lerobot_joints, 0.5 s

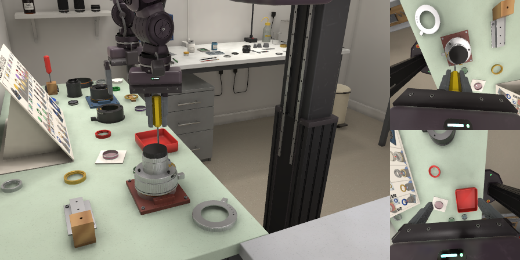R joints 90 49 -119 115 -63 -12 63, 379 -202 174, 0 0 -100, -100 0 0, 110. L joints 80 26 -106 104 -72 -14 58, 387 68 171, -1 0 -100, 95 -33 0, 20. Torso joints 917. Base. Camera 611 774 471, -38 -84 -40, -91 41 1
{"right_j1.pos": 89.7, "right_j2.pos": 48.6, "right_j3.pos": -118.8, "right_j4.pos": 114.9, "right_j5.pos": -63.4, "right_j6.pos": -12.3, "right_j7.pos": 63.5, "right_grip.pos": 100, "left_j1.pos": 79.8, "left_j2.pos": 26.0, "left_j3.pos": -106.0, "left_j4.pos": 104.0, "left_j5.pos": -72.0, "left_j6.pos": -13.6, "left_j7.pos": 58.0, "left_grip.pos": 18, "t1.pos": 916.9, "forward.pos": 0.0, "left.pos": 0.0, "turn_left.pos": 0.0}

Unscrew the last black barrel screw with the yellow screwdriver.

{"right_j1.pos": 89.5, "right_j2.pos": 48.5, "right_j3.pos": -118.8, "right_j4.pos": 114.7, "right_j5.pos": -63.2, "right_j6.pos": -12.4, "right_j7.pos": 63.4, "right_grip.pos": 100, "left_j1.pos": 79.3, "left_j2.pos": 25.9, "left_j3.pos": -105.9, "left_j4.pos": 104.1, "left_j5.pos": -72.1, "left_j6.pos": -14.7, "left_j7.pos": 126.2, "left_grip.pos": 0, "t1.pos": 918.4, "forward.pos": -0.2, "left.pos": -0.2, "turn_left.pos": 0.0}
